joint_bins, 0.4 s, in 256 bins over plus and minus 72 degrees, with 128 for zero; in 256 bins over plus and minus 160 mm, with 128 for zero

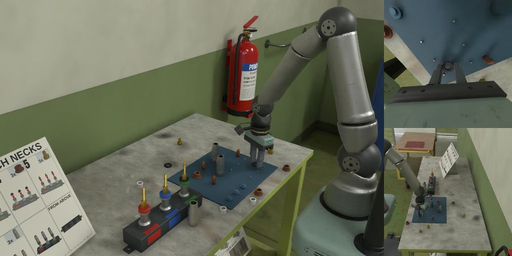R joints 6 15 -2 135 1 30 -76, 384 -47 850, 0 0 -100, 92 -39 0, 29. Torso joints 461. Base. Camera -137 1035 1525, 55 -72 -42, -79 -61 2

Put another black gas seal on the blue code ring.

118 116 132 119 126 149 143 1 128 128 128 128
